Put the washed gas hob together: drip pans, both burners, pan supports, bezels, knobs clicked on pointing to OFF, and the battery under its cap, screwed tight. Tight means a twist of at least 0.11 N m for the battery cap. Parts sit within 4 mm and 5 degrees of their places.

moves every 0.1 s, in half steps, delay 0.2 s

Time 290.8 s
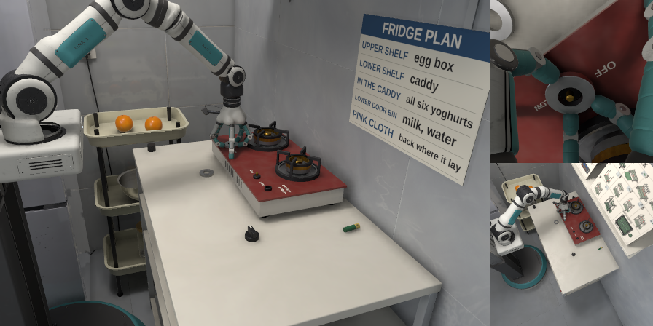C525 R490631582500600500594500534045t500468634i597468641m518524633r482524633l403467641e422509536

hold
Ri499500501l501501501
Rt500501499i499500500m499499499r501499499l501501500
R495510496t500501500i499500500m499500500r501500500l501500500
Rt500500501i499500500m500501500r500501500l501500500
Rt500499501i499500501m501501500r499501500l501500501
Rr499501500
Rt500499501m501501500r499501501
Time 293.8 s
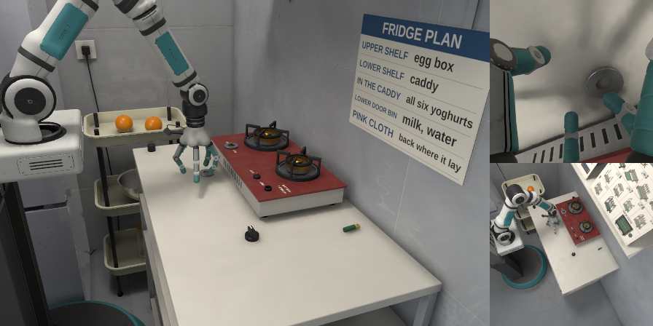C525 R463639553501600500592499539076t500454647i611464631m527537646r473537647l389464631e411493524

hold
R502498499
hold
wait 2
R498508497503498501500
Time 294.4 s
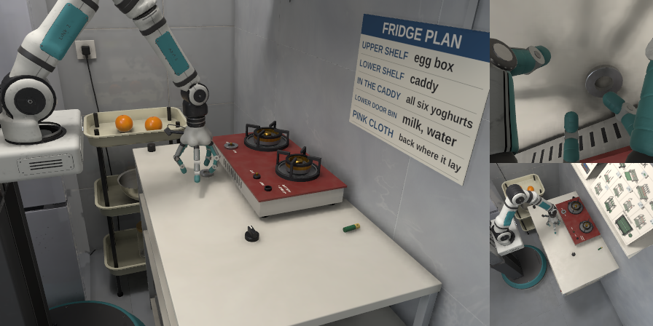C525 R463639553501600500592499539076t500454647i611464631m527537646r473537647l389464631e411493524

R500518496
R501524497501500502500
R499524498
R496520498
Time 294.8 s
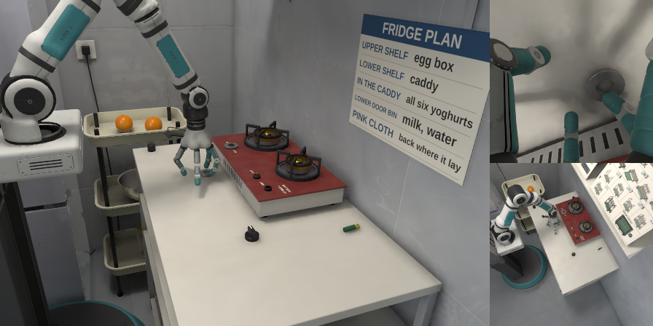C525 R463643553500600501592500540076t500454647i611464631m527537646r473537647l389464631e414495524

R495516496
R486508492
R479500489
R474498488
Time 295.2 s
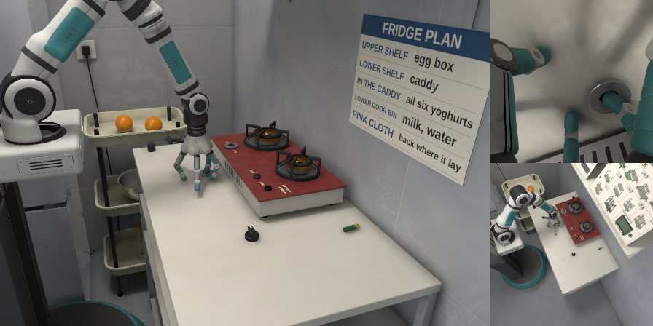C525 R462647552500600501592500540076t500454647i611464631m527537646r473537647l389464631e415497525

R475498490
R486496492
R498492497
R502492499
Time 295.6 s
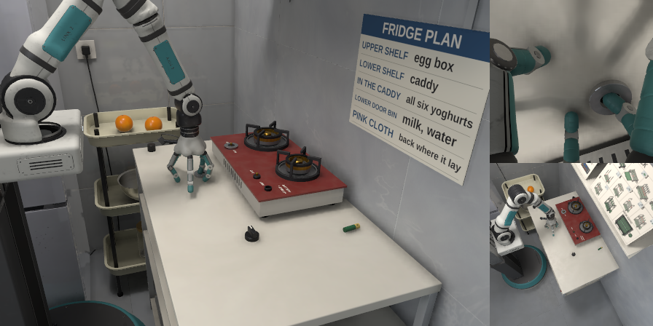C525 R458646551500600501592500540076t500454647i611464631m527537647r473537647l389464631e413495525

hold
hold
R499496498
R499494498
R500492500
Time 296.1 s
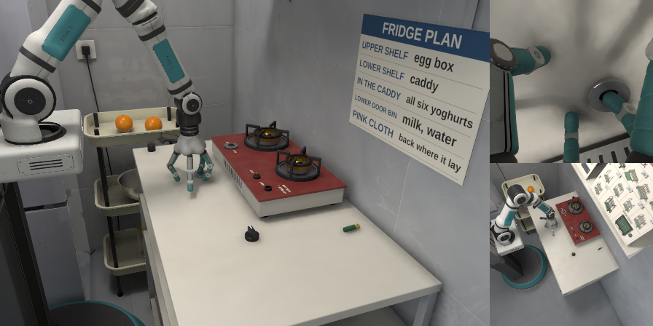C525 R458645551500600501592500540076t500454647i611464631m527537647r473537647l389464631e413495524

R501490502
R503486505500502500500
R505486508500504500500t500502500m499499500r501498499l499499498
R510488515500504500500t500505496m497496496r503495495
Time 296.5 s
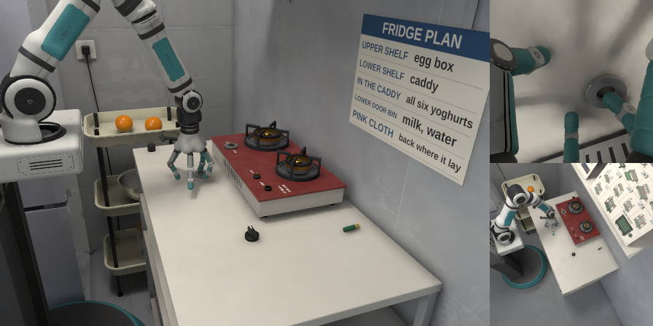C525 R458643552500600501592500539076t500454647i611464631m527537647r473537647l389464631e412494524

R513488518500506500500t500505496m495493492
R514490519500506500500t500505495m497496496r503496495
R513494520500506500500t500505494m497496494r503496494
R512496519500506500500t500505495
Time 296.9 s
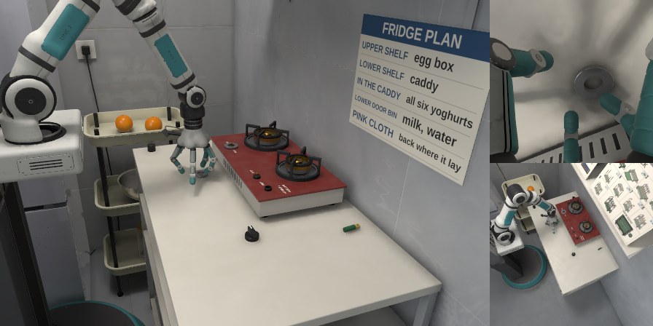C525 R461641556500600500594500535063t500459643i611464631m523531641r477532642l391464633e412494525

R511498517502506499500t500503500i501500499m498497498r501498499l497499497
R507498512t500501500i502500498m500499499r500500499l496499496
R505498508500502500500t500500501m499499500r501499500
R505498504500502500500t500502499i499500500m498498499r502498498l498500498
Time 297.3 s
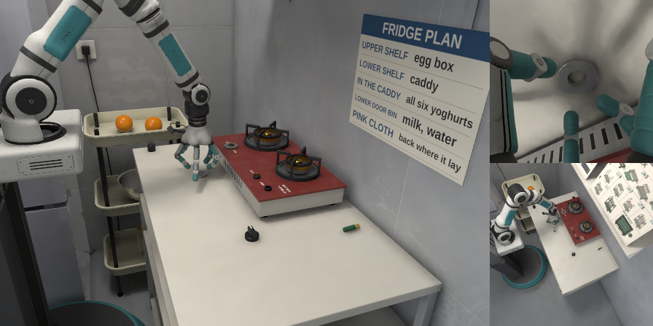C525 R464641560500600501595500532056t500464640i610464632m521529638r479529638l392465633e413496527

R503498501500502500500t500500499i503499497m500501500r500501500l496499496
R500498500t500500498i502499498r499501500l496499496
Ri505498495m501501500r499501500l496499497
Ri504499496
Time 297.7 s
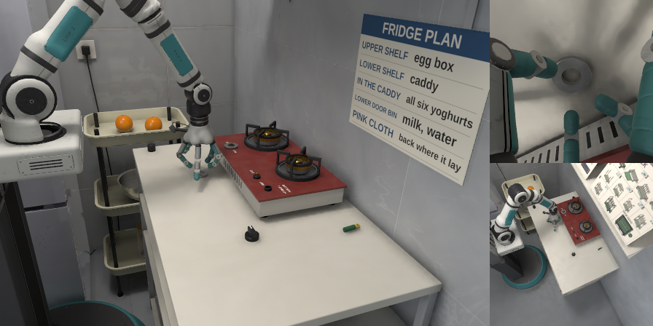C525 R465641561500600500595500530055t500464638i609465633m520529638r479529637l392465634e413496528

Rl496499496
Ri503499498l497499497
R500508496
R500520496i504499496
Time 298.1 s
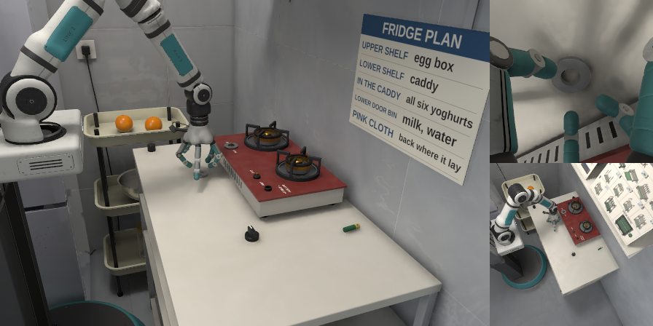C525 R465641561500600500595500530055t500464637i610465632m521529637r479529637l389464631e413496528

R499528498i502499498
R499530498
R499526498
R498520497t500502498m499499498r501499498
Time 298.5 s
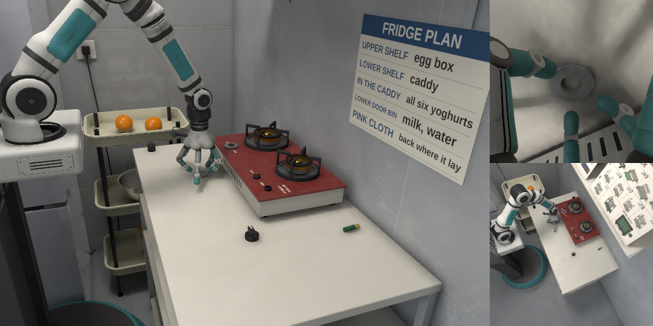C525 R465647561500600500595500530055t500464637i613463629m521529637r479529637l388464629e416500530

R499512498t500505495m498496495r503496495
R499510498m497496496
R499510498m497496497r503496497
R498508497t500500501m497497499r500501500
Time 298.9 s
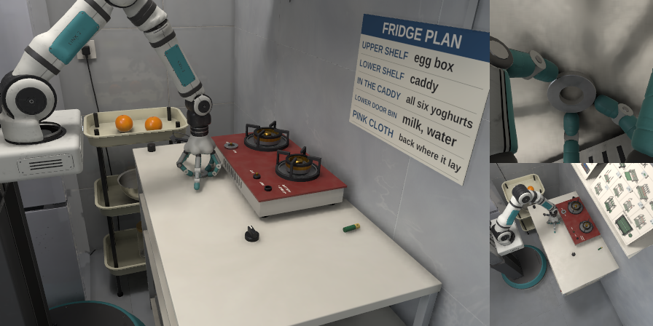C525 R465650561500600500595500530048t500468633i613463629m519526633r481526633l387464629e418502531

Rt500498504m499499499r501499499
R498506497t500503502i497501503m497496498r503496498l504501503
Rt500507500i494502505m496494496r505493496l506502505
Rt500508499i494502505m495493496r505492496l506502505
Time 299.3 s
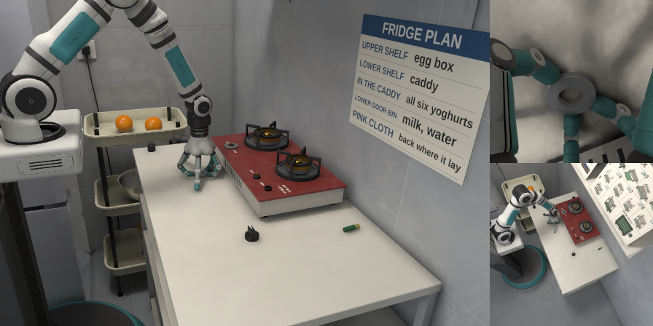C525 R465651561500600500595500530046t500468633i612463629m518525632r482525632l388464630e418502531

Rt500508498i494502505m495492496r506492496l506502505
Rt500508496i494502505l506502505
Ri494502505l506502505
Rr505493497
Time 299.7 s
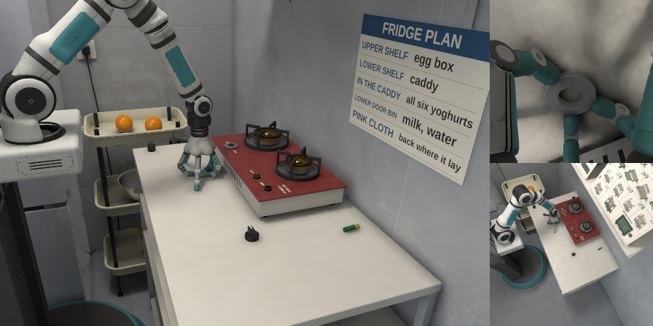C525 R464651561499600500595501530043t500469633i607465634m517523632r483524632l393465634e418502531

R501504497
R501490497
R502472496
R505444492t500509496i494502505m496493497r504492496l506502504
R510418486i495502504l506502504
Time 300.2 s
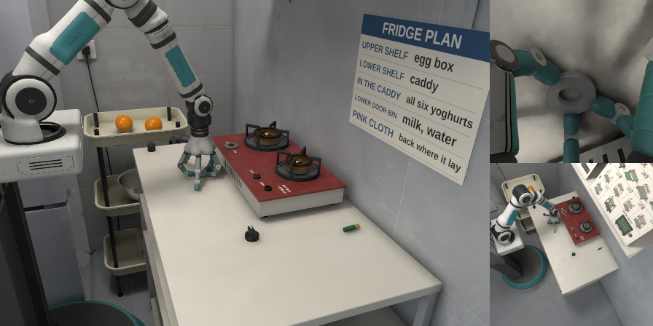C525 R465649561500600500595500530043t500469633i604466637m517523632r483524633l396466637e417501530

R522408479i497501502l507502504
R536412470r505492495l507502504
R552428458
R562444449i499500500l505502503
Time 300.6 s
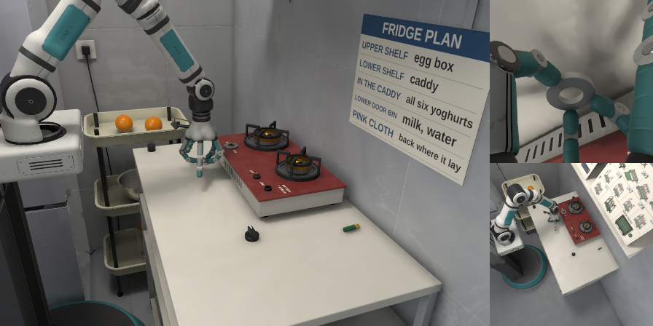C525 R469632558500600501595500530042t500470632i598468641m517523633r483523633l403469641e410492522

R570462442
R573478440499500498500i497501502l503501501
R577492438i496502502
R578498437
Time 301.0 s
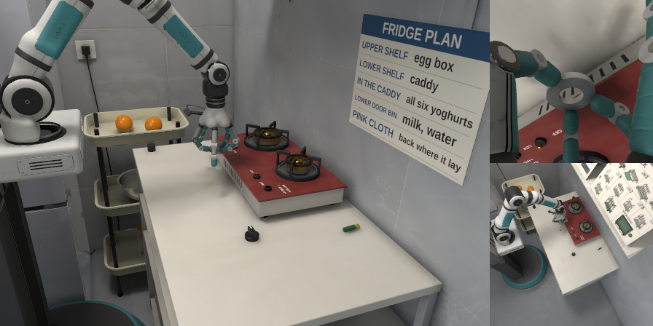C525 R483621546500600501595500530042t500470632i597468641m517523633r483523633l408471644e413492516

R577506438i498501501l501500500
R575512439i497501501
R568524443
R559534451
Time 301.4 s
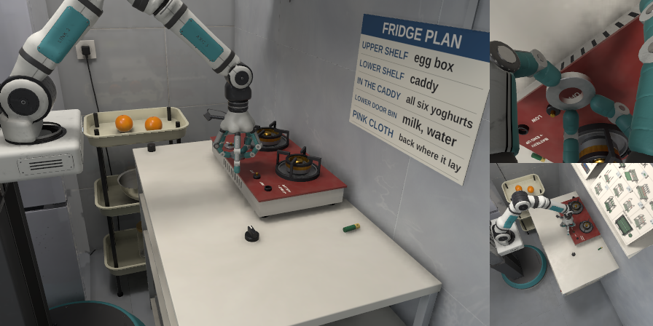C525 R500622532500600500595500530042t500470632i594470643m517523633r483523633l410471645e423498511

R536536468i497501501
R515530486
R502516496
hold
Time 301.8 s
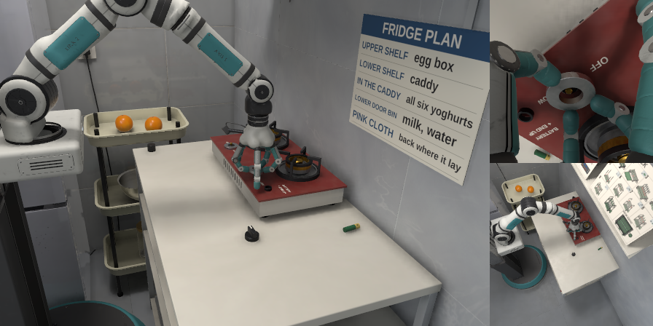C525 R511629523500600500595500530042t500470632i590471645m517523633r483523633l411471645e431506509

hold
Rt500506497m496495497r504493496
R497502499t500505497m497496497r503494496
R494504499t500503498m498497498r503495497
R494506499t500503499r502496497
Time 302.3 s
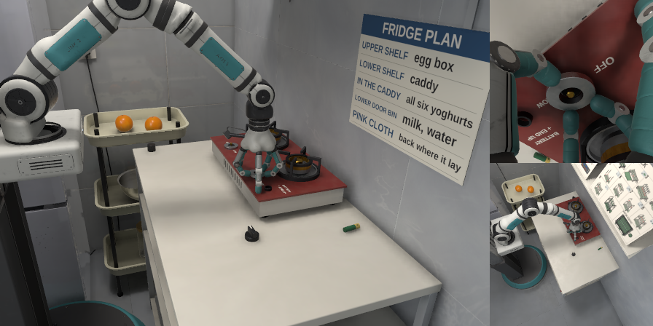C525 R512630523501600500595499530042t500470632i590471645m517523633r482523633l411471645e431506509

R496508498t500502500m499498499
R496512498r502497498
R496516498t500502499i500499500m499499499r501497498
R496518498i501499500l499499500
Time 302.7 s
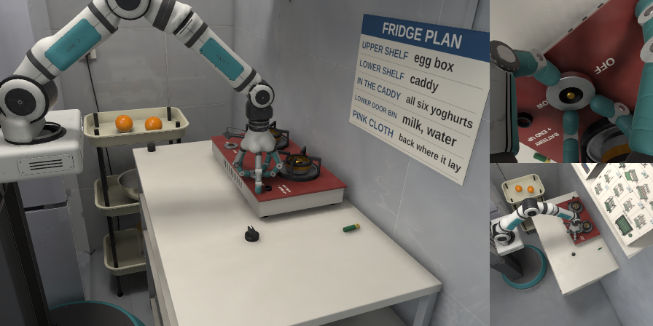C525 R512631523501600500595499530043t500469633i590471644m517523633r482523633l410471644e431506509

Rt500501500i502499500m498498498r502498498l498499499
R499498498500500500500i502499499l497499499
R496498498i501500499
Ri501499499r502498499l498499499
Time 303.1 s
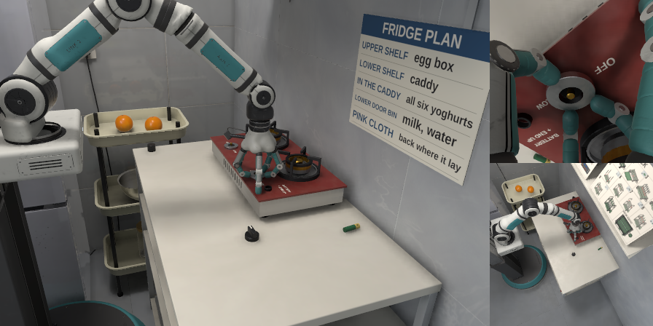C525 R512631523499600500595501530043t500469634i593470643m517523632r482523632l408470643e432507509

R496498498501500497500
R497498499
hold
Rt500502499m499499499r501498499l499500500
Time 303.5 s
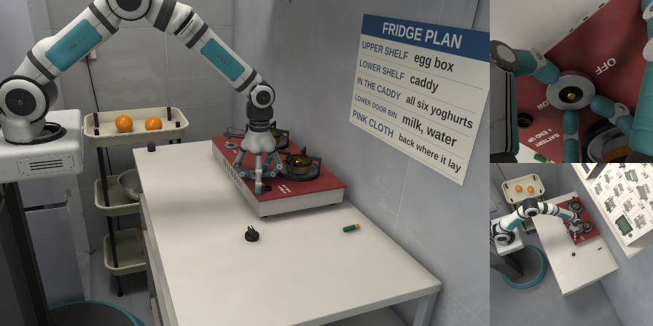C525 R512631523500600500595500530043t500469634i595469642m517523632r483523633l405469642e431506509

R497498499t500501500m499499500r501499500
R496496498502500499500t500500501m501500500r500501500l501500500
Rt500499501l501500500
Rt500499500m501501500r499501500
Rt500499500
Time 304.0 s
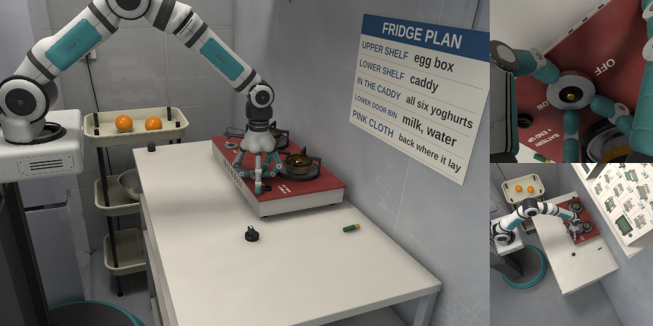C525 R511630523501600500595499530044t500468635i594469642m517523633r483524633l405469642e431506509

Rt500498502i504499498m502503501r498503501l497499498
Rt500497503i510497494m503505503r497504503l490497494
Rt500498501i514496491l486496491
R497490499t500500499i513496491l487496491
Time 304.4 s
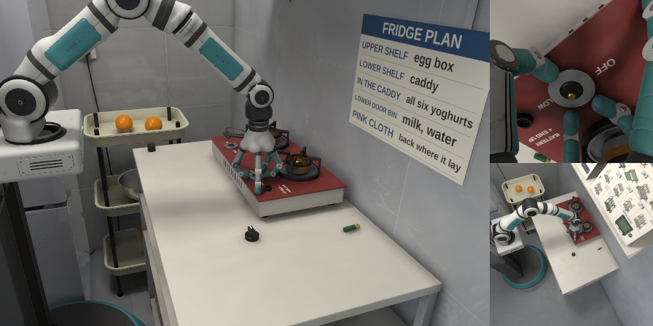C525 R511630523501600500595499530049t500466636i598468640m519525634r481526634l403468640e431506509

R498478501i509497493l491497493
R499466510l495498495
R503458527t500499501i503499497l497499497
R503462550t500499501
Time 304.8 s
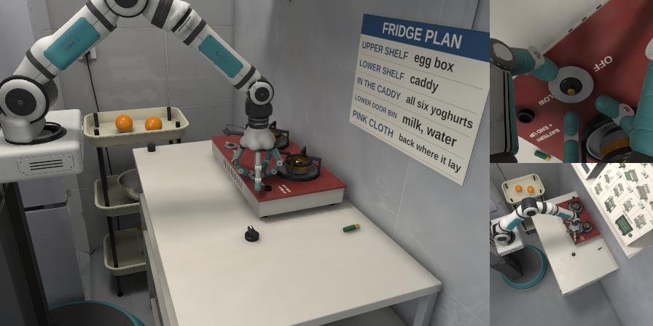C525 R511626524501600501595499530053t500466635i611464631m521528636r480528636l389464631e429504509

R503476569
R504488566l499500499
R503496546
R499498522
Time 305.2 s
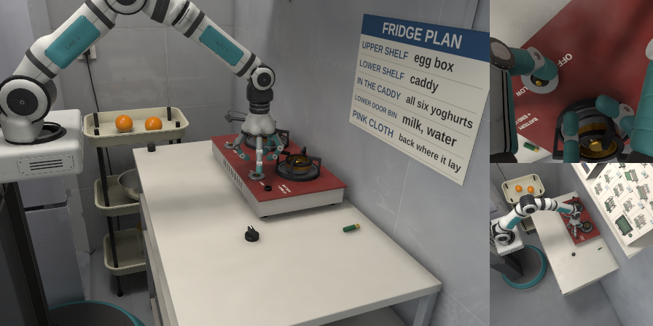C525 R512621537501600500595499530054t500465636i611464631m521528636r479528636l388464630e428504514

hold
R499498498
R499498498
hold
Rt500495502m503504503r497504503
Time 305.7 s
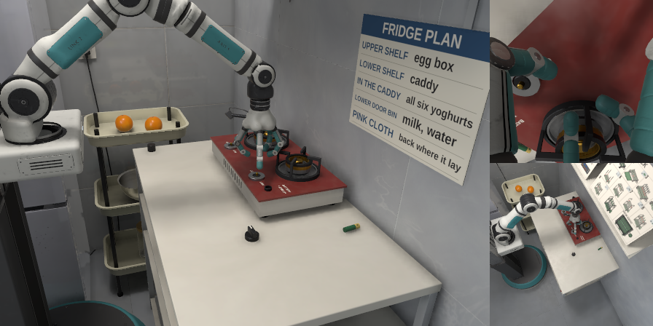C525 R513621541501600500595499530054t500465636i611464631m521528636r479528636l387464629e428505516

Rt500473508m515521510r485522510
Rt500443504m533546506r466547506
Rt500432492m542559492r457559492
Rt500446485m534548485r465548484
Rt500471486m521528484r478530483
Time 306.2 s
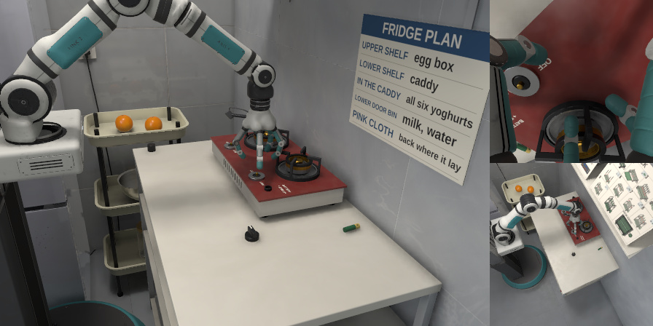C525 R513621541501600500595499530127t500427645i611464631m542557646r458558647l387464629e428505516

R508496497501500497500t500487492r482529480
Rt500495496m503504496r482531475
Rr481534470
Rr480537465
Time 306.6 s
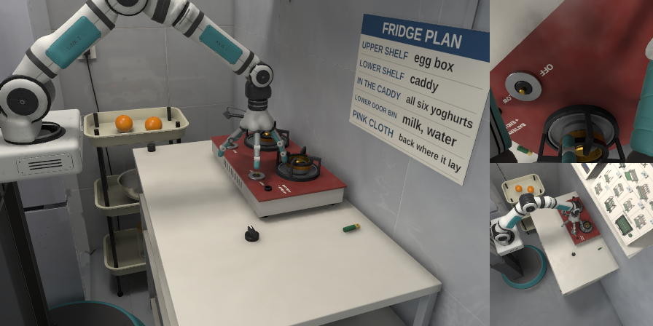C525 R511621541500600500596500530158t500384629i611464631m569595630r442572645l387464629e428505516

Rr481539461
Rr486539459
Rt500501501i500500499m499499501r497514485l502500501
R499486503500498500500t500505504i496502501m497495503r507491510l505502503
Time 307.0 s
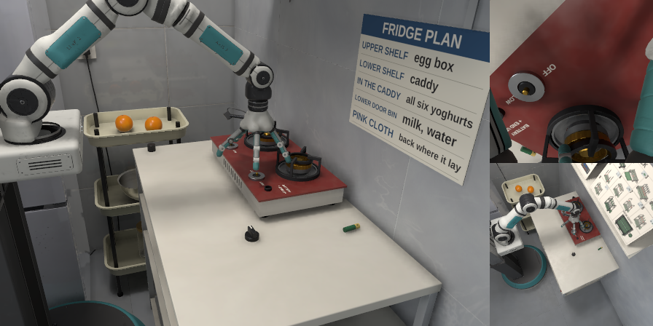C525 R512621540501600501596499528158t500383627i611464631m570596629r426600624l387464629e428505516

R495472508500504500500t500508507i493503503m494492505r510484515l509503505
R496462528500514500500t500511509i491503505m493491507r511482516l510503507
R497462552500524500500t500511509i493502504m493491508l511503508
R498470568500530500500t500512508i492502505m494491508r504493504l511503508
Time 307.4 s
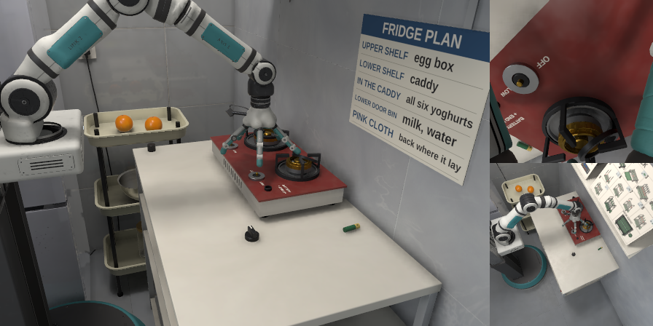C525 R513617542501600500596499527158t500389632i605466634m565589633r433594632l394466633e427504517

R497480570500534500500t500511508i491503506m493490508r504494505l509503506
R497488570500534500500t500511507i490503506m493490507r505493506l509503505
R499492569502534499500t500509505i489504507m493490505r506491507l509503505
R497496570502534499500t500509503i489504506m493490504r507490507l510504505
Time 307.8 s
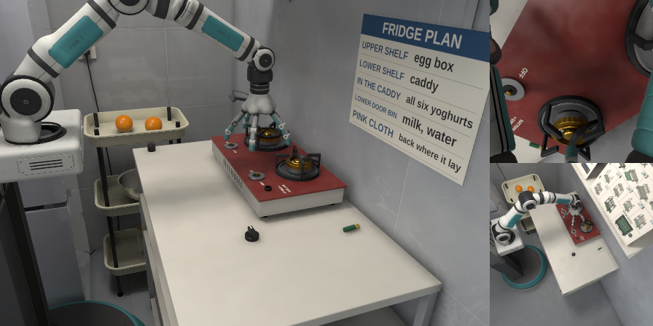C525 R513611558501600500600499503158t500403643i596469640m558579642r439583639l406469641e427506523

R497496570500534500500t500508501i490503504m494492502r507490505l510504503
R497498570500534500500i490503502m495493501r507490503l509503502
R499498569502534499500t500503500i490503500m494493500r506492501l509503500
R498498568502534499500i490503500m494492500r506492500l509503500
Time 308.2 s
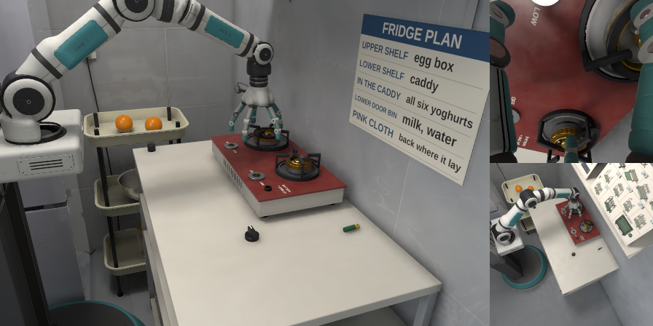C525 R512611574501600499597499476157t500414647i583473647m550568647r447572646l417473646e428512531

R498498568501534497500t500503500i490503500m494491500r506492500l510503500
R496498569501532494500t500506500i490503500m494491500r506492500l510503500
R496498569502532492500t500509500i489504500m493491500r507491500l511503500
R497496566503532489500t500510500i490503500m493491500r507491500l511503500
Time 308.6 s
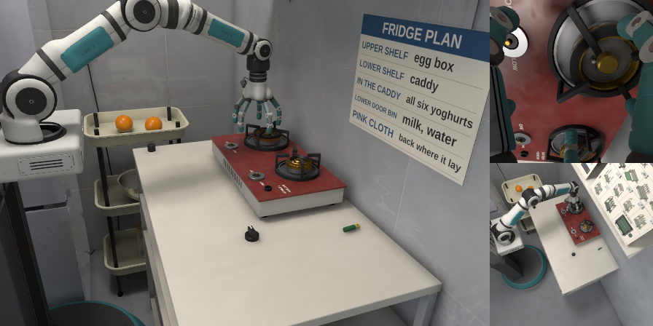C525 R513611590502600499587498451138t500417647i571477647m543558647r455562647l428477647e429519539

R497498563503530486500t500510500i490503500m493491500r507491500l511504500
R497498559504528483500t500509500i489503500m493490500r507491500l511504500
R495498555504528481500t500509500i489504500m493490500r507490500l511504500
R496496554505526478500t500510500i489504500m493490500r507490500l512504500
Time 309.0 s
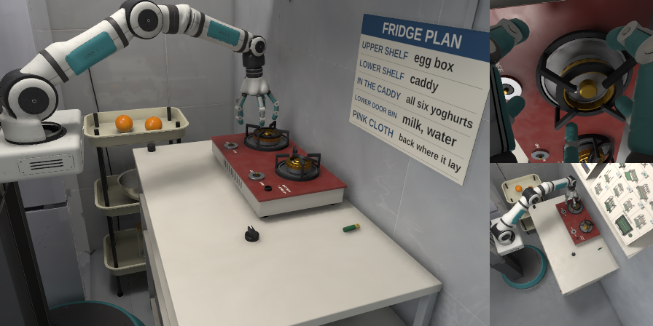C525 R513611605511599499573491432113t500429647i559481647m535548647r463551647l441481647e427523546

R495498553504524476500t500510500i489504500m493490500r507490500l511504500
R494500551506524475500t500510500i489504500m493490500r507490500l511504500
R496502550508524476500t500509500i489504500m493490500r507490500l511503500
R496506550508524476500t500510500i489504500m493490500r507490500l512503500
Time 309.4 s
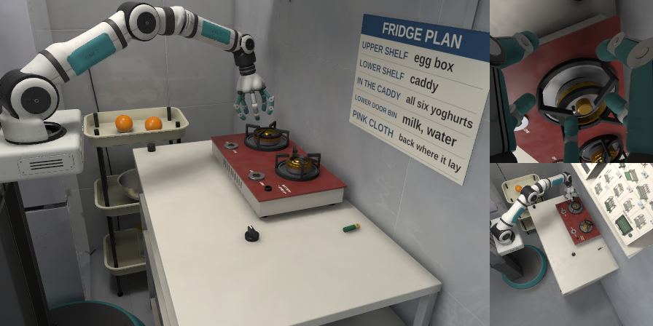C525 R512611618527596498555482419086t500441647i546485647m527537647r471540647l454485647e423525552

R496510550508524476500t500510500i488504500m493490500r507490500l512503500
R496520550511522476500t500511500i488504500m496495500r507490500l511504500
R496532550511522476500t500511500i494502500m497496500r503496500l505502500
R496550543511518479500t500512500i495501500r503496500l505502500
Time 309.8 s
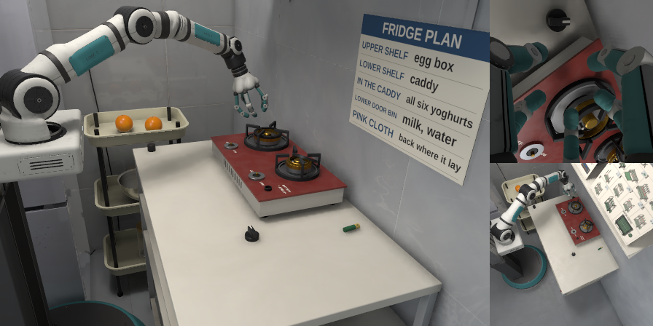C525 R513613630544590497536479409060t500453647i533489647m519525647r479529647l467489647e419530559

R497564533510514482500t500512500r502497500
R497556518507508489500t500503499i497501499m498498499r502498499l502501499
R497538507t500504498i493502497m496494497r505493497l507502497
R499516498t500503500i499500500m500500499r501499500l501500500
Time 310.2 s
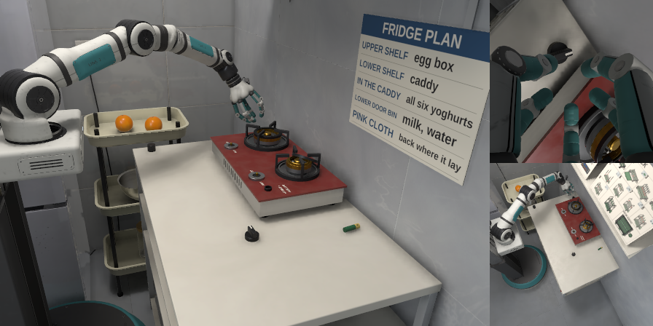C525 R513625639556583496521482404044t500468647i527491647m517523647r483524647l473491647e418541565

R499504494500500500500t500501500i499500500m500499500r501499500l501500500
R498498497t500503499i496501498m498497499r502497499l503501499
Rt500500501i502500500m501502501r499502501l498500501
R498498497t500500501i501500500m501501500r500501500l499500500
